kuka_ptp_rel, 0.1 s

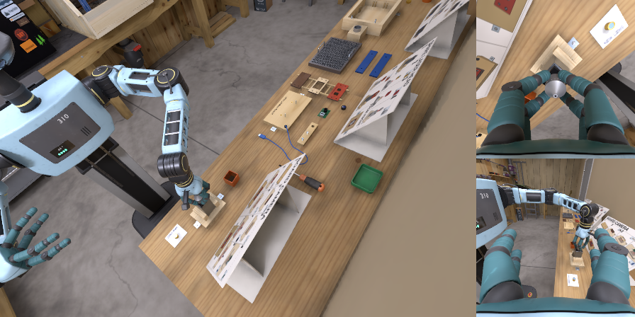R joints 28 38 2 102 129 -92 35, 425 -173 364, -12 99 -7, 99 12 6, 112, tips 19 -66 131, 19 66 131, -19 66 131, -19 -66 131. L joints 91 30 -97 77 -88 84 -89, 551 149 132, 0 0 -100, -72 -70 0, 10, tips 19 11 132, 19 -15 131, -19 -15 131, -19 13 132. Torso joints 755. Base. Camera 983 74 861, -48 31 -82, 74 65 -18

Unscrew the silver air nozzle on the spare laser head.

R: PTP_REL {A1 -0.03, A2 -0.05, A3 0.06, A4 0.01, A5 -0.04, A6 -0.05, A7 0.02}
L: PTP_REL {A1 0.47, A2 0.00, A3 -0.63, A4 0.09, A5 0.49, A6 -0.31, A7 10.94}
L: GRIP(6.0)
L: SET_index({index_x 0.0, index_y 1.4, index_z 0.0})
L: SET_middle({middle_x 0.0, middle_y 1.2, middle_z 0.1})
